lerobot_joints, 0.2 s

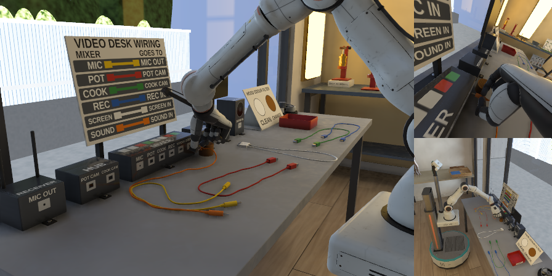R joints -4 35 94 135 -56 -36, 753 -90 31, 28 -3 -96, 18 -98 8, 0, tips 26 52 155, 27 77 157, 9 64 89, -14 61 79, -31 59 72. Torso joints 394. Base. Camera -47 769 372, 65 -72 -25, -74 -67 0
{"j1.pos": -4.4, "j2.pos": 34.7, "j3.pos": 94.2, "j4.pos": 135.3, "j5.pos": -55.7, "j6.pos": -35.6, "grip.pos": 0, "thumb_x.pos": 26.0, "thumb_y.pos": 52.5, "thumb_z.pos": 154.6, "index_x.pos": 26.9, "index_y.pos": 77.2, "index_z.pos": 157.1, "middle_x.pos": 9.4, "middle_y.pos": 64.3, "middle_z.pos": 89.2, "ring_x.pos": -14.4, "ring_y.pos": 61.0, "ring_z.pos": 79.4, "little_x.pos": -31.1, "little_y.pos": 59.5, "little_z.pos": 72.0, "t1.pos": 394.0, "forward.pos": 0.0, "left.pos": 0.0, "turn_left.pos": 0.0}

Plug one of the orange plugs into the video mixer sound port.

{"j1.pos": -4.4, "j2.pos": 35.2, "j3.pos": 93.5, "j4.pos": 135.6, "j5.pos": -55.8, "j6.pos": -36.1, "grip.pos": 0, "thumb_x.pos": 27.8, "thumb_y.pos": 62.4, "thumb_z.pos": 149.6, "index_x.pos": 28.1, "index_y.pos": 69.1, "index_z.pos": 153.0, "middle_x.pos": 9.4, "middle_y.pos": 64.3, "middle_z.pos": 89.3, "ring_x.pos": -15.0, "ring_y.pos": 61.6, "ring_z.pos": 79.3, "little_x.pos": -30.4, "little_y.pos": 59.6, "little_z.pos": 71.5, "t1.pos": 394.0, "forward.pos": 0.0, "left.pos": 0.1, "turn_left.pos": 0.0}
